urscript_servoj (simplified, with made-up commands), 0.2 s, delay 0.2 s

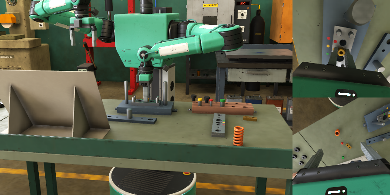R joints 112 38 -88 112 -68 98 -104, 483 -133 307, 0 0 -100, 0 100 0, 110. L joints 92 47 -104 126 83 -79 5, 446 175 60, 1 0 -100, 97 26 1, 20. Torso joints 633. Base. Camera 1781 804 474, -87 -41 -27, -42 91 -2
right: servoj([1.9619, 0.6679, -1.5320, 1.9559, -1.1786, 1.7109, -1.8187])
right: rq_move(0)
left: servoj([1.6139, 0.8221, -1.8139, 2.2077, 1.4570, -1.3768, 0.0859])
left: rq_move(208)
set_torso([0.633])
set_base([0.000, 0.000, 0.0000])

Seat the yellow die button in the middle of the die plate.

right: servoj([1.9629, 0.6679, -1.5312, 1.9562, -1.1774, 1.7117, -1.8183])
left: servoj([1.6134, 0.8206, -1.8137, 2.2092, 1.4573, -1.3781, 0.0891])
left: rq_move(173)
set_base([0.000, 0.000, -0.0004])
